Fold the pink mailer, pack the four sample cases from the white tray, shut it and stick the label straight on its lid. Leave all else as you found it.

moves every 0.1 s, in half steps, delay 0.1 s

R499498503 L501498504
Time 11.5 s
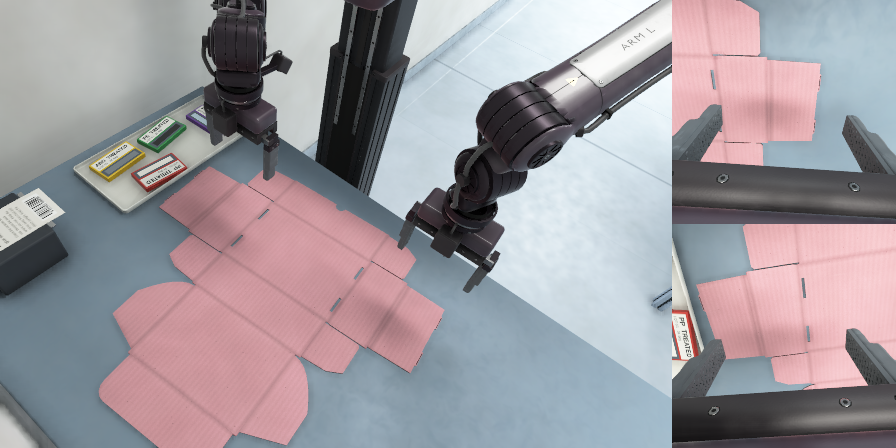C552 R482641390500600500581500441110e472619474 L562644344500600500581500441110e618538375

B499503500
B498509502
B496519503
B494528505
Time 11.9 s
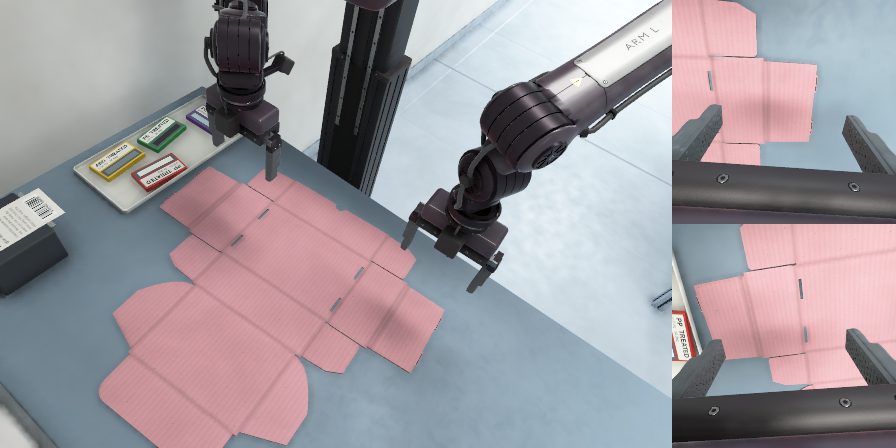C552 R484641389500600500581500441110e474619473 L565644344500600500581500441110e620538374

B492536506
B491542508
B490547508
B490550508
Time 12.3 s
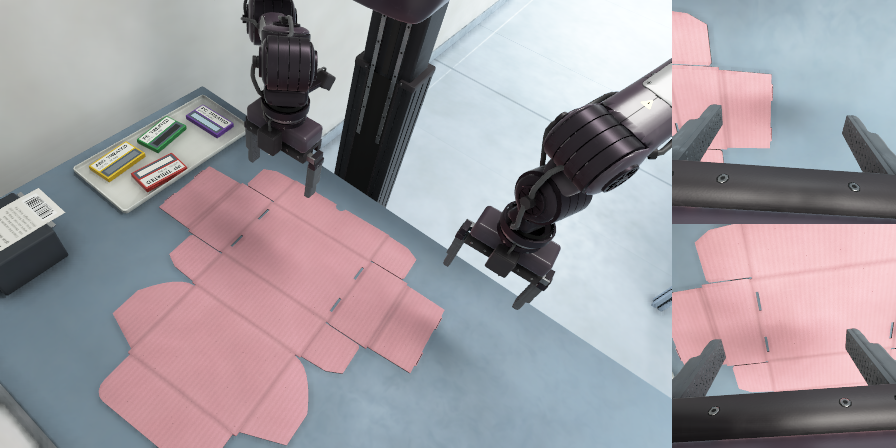C552 R502641381500600500582500443110e488619466 L584644337500600500582500443110e636537370

B489551509
B489550509
R499500504 B489549509
B490545508
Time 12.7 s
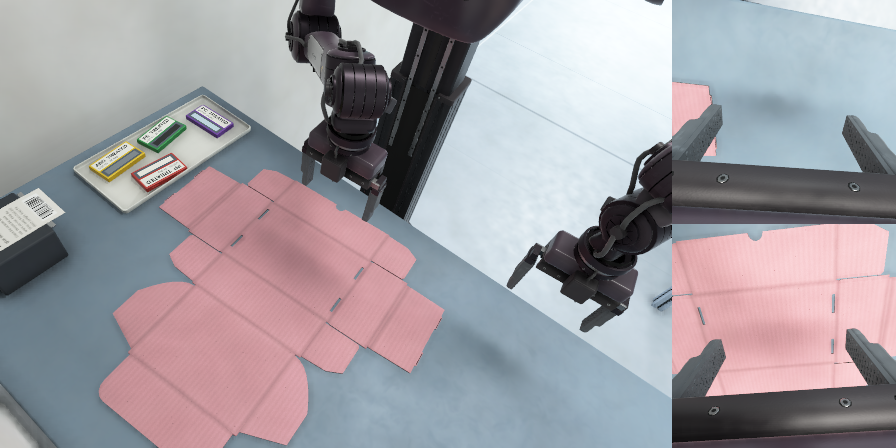C552 R526641371500600500584500445110e509619456 L609644329500600500584500445110e660538364

B492539507
B493532505
L495496504 B495525504
B497516503
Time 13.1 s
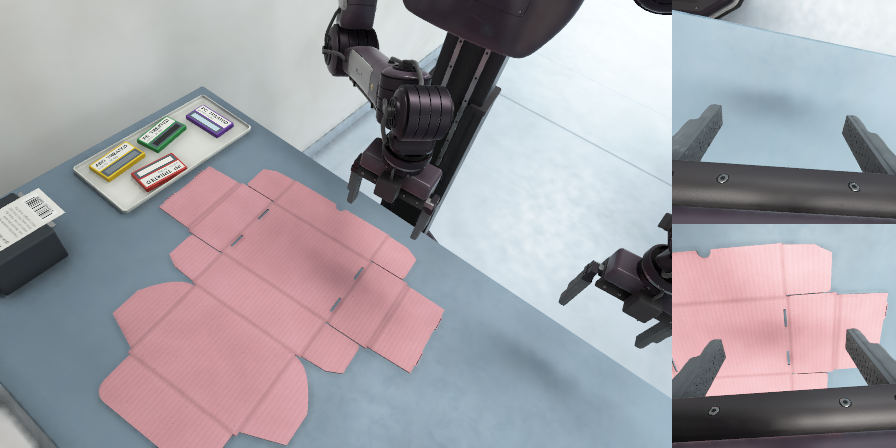C552 R543641364500600500585500447110e526619448 L627644324500600500585500447110e679538359

hold
hold
hold
hold
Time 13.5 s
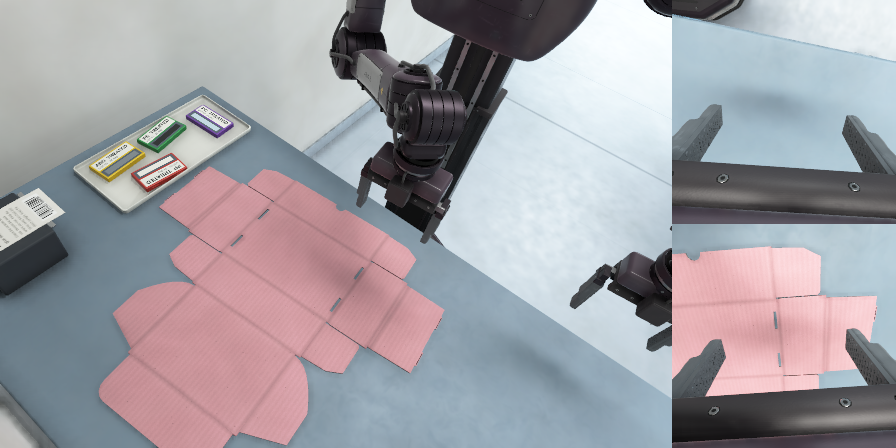C552 R546641363500600500585500447110e530619446 L629644324500600500585500447110e684538358

hold
hold
hold
hold
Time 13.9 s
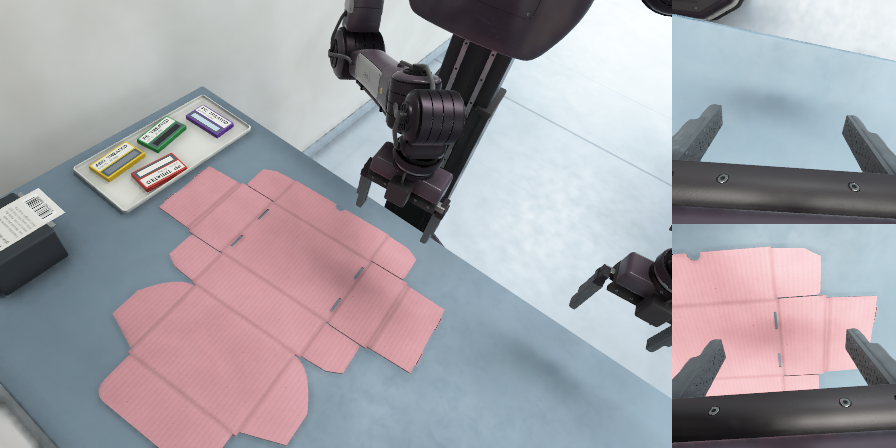C552 R546641363500600500585500447110e530619446 L630644323500600500585500447110e683538358

hold
hold
R495500504486486509470 L483504506501518508470
R491502505473474520500 L465510509503536514500
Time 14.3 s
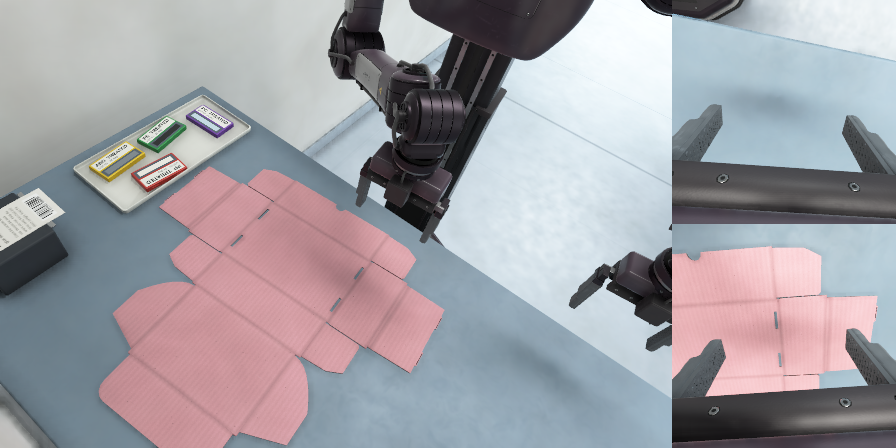C552 R546641363499600499586500448110e530619446 L629644323499600500584501445110e683538358

R488504507468468524500 L457512511502544516500e516592515
R483502506462462531500 L452514513503552520500e511616524
R481500507457456535500 L442514515504560524500
R476500511461450533500 L437514519504564522500e482578498
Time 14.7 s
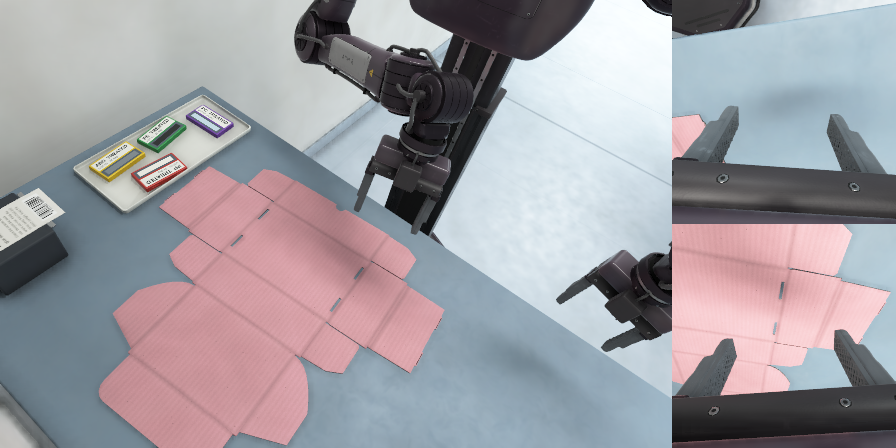C552 R543642364482593470596510472082e513619454 L619648325485599506557513419080e686554361

R471500513469446532500 L439514520501564519500e476550485
R462502518479444531500 L441508519497562516500e470534477
R454500521488442530500 L446506522496562512500e469526473
R447500524497440533500 L448502525493564509500e466522470
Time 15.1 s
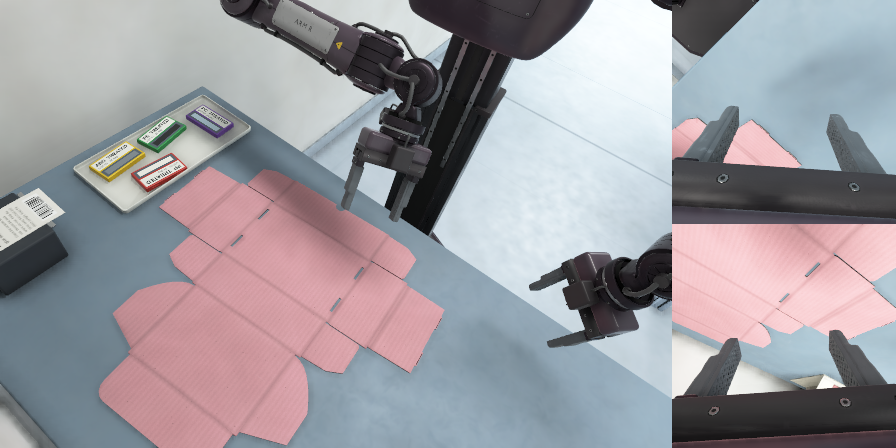C552 R535643367479579443594531509080e480602455 L605650329478596516510518402080e681567359

R438500529506438534500e437424549 L447498530489564506500e460518466
R431502534512436534500e458440571 L446496532487566505500e457512463
R428506535517436534500e468442563 L446494532484566504500e454508461
R428506535519438536500e473440548 L446492532483566500500e450504461
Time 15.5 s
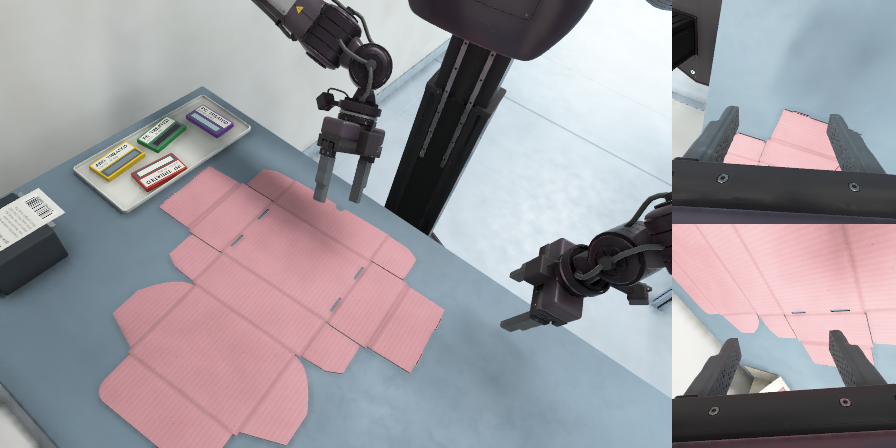C552 R521643373488578439568552552080e463583463 L593651335482597518460510409080e673571352

R430510536521438533500e478440538 L448492532481566501500e443500461
R434514535522438530500 L448492534481566501500e443494459
R438518535523436528500 L448496534480566499500e436490457
R447522536524434525500 L448500534481566501500e428486460
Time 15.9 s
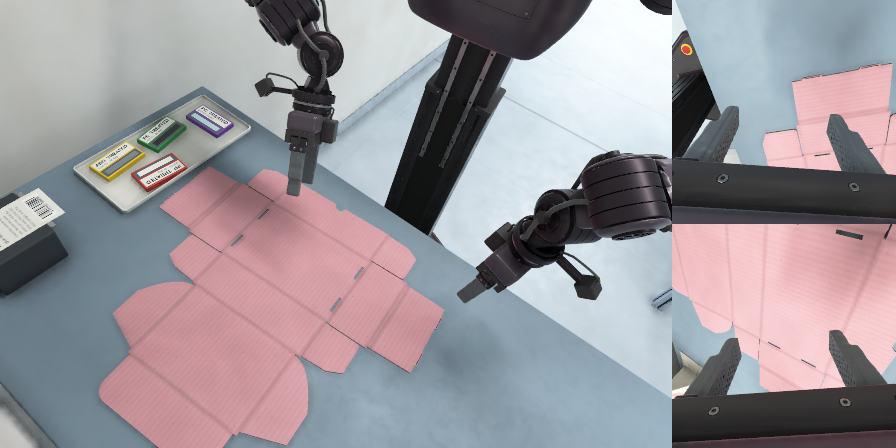C552 R506646380496585448521552583080e458570473 L581649342490599511420499440080e661570343

R452526539525434523500 L447506534484566502500e428486465
R459530538526434518500 L447514534487566500500e421480465
R465534538527434516500 L446522532489566500500e418478468
R469538539528434513500 L446528532492566501500e418488479
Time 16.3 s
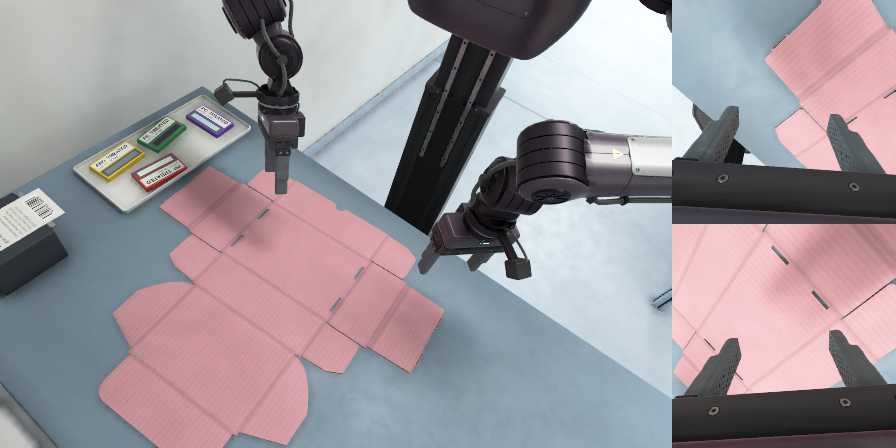C552 R495652389504594465468534588080e457564476 L569652349494600504401494489080e645567334

R472540540528434513500 L446536532494568502500e422506490
R474540539528432513500 L446542532496568501500
R474538539530434512500 L448546532498568501500
R482526528521454510500 L464532524498548501500
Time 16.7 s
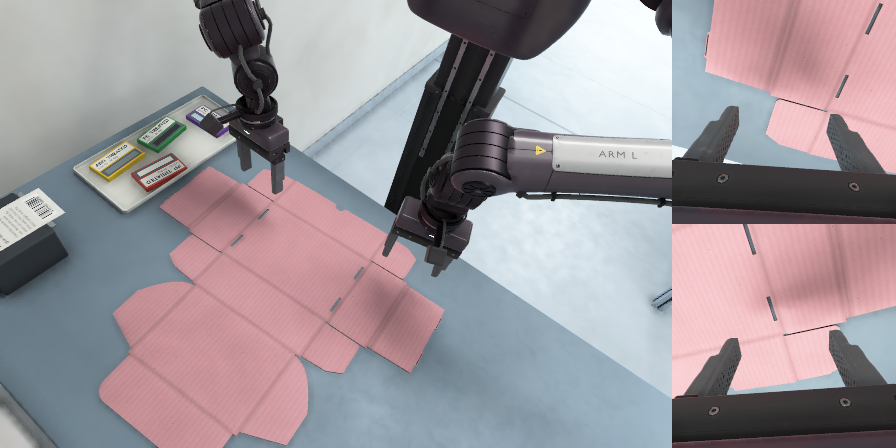C552 R489661397506599490425512565080e456565469 L556660356495600503409495541080e627567331

R494510513508482504500
L501500504
L505498502500500500500
R504498499500500500500
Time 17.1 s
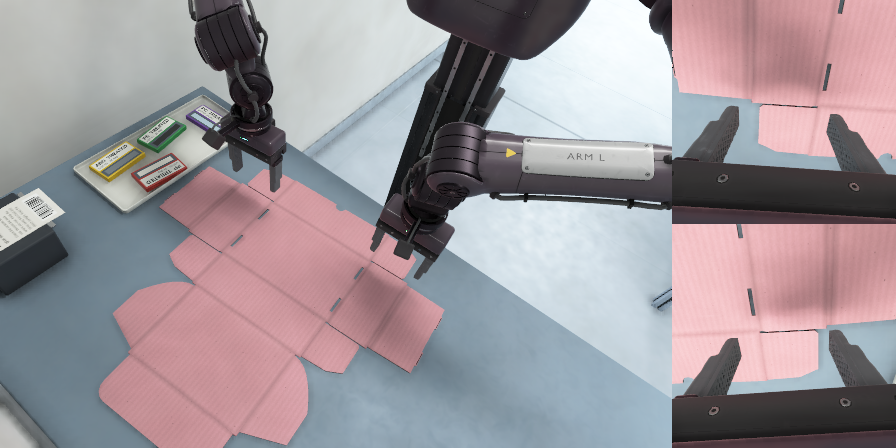C552 R487664400505600497416506554080e456566465 L553663358496600503416495554080e621569332

hold
R500498500
hold
hold
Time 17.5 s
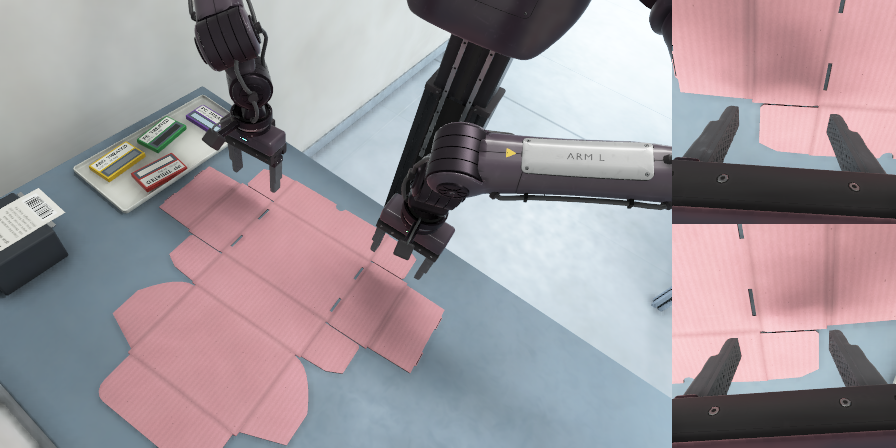C552 R487664400505600497416506554080e456566465 L553663358496600503416495554080e621569332

L505498502
hold
hold
hold
R503504501e500508494 L503504501e500504500
